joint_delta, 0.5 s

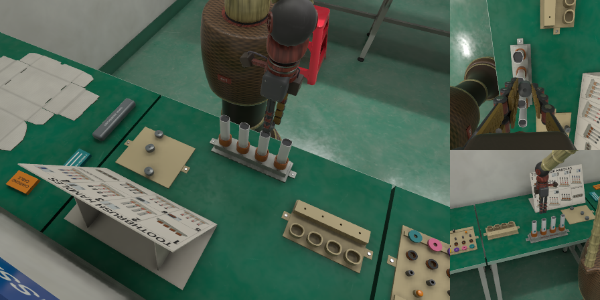R joints -35 7 34 98 -1 42 -57, 451 292 235, 0 -1 -100, 100 5 0, 24. Torso joints 298. Base. Camera 895 424 787, -47 -29 -84, -50 86 -2

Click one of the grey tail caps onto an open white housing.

R445549510467511473540488 B500500500
